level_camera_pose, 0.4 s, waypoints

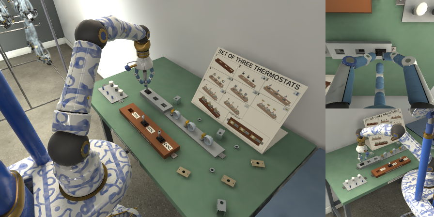R -100 613 931, 0 100 0, -14 0 99, 20, tips 0 -18 146, 16 9 146, -15 9 146. Base. Camera 1559, -1 65 76, 100 2 0
R475653483500600500486500599020t500500500i500500500m500500500 B500500500

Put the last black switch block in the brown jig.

R476655487500600501487499599021t500501500
